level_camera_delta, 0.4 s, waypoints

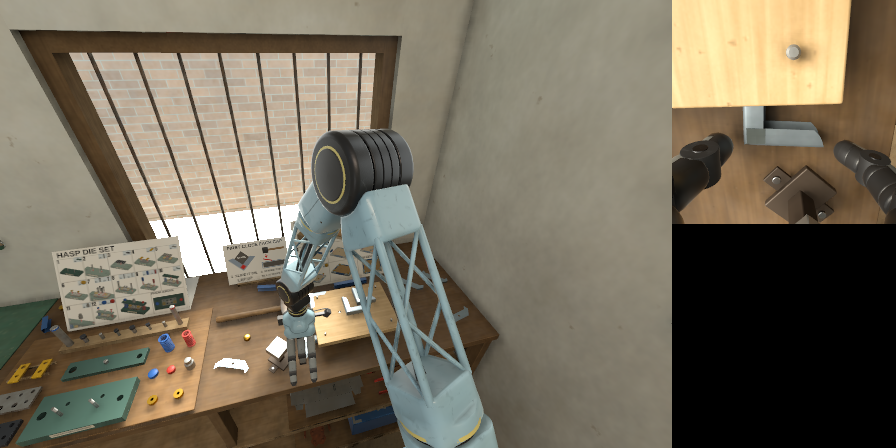R -115 829 511, 0 100 -1, 16 -1 -99, 89, tips 0 -57 176, 30 124 157, 0 55 178, -30 125 157. Base. Head -12 33. Camera 869, 0 55 83, 100 0 0

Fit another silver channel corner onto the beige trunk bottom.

R498518499501499500501t500500500m500501500 B500500500
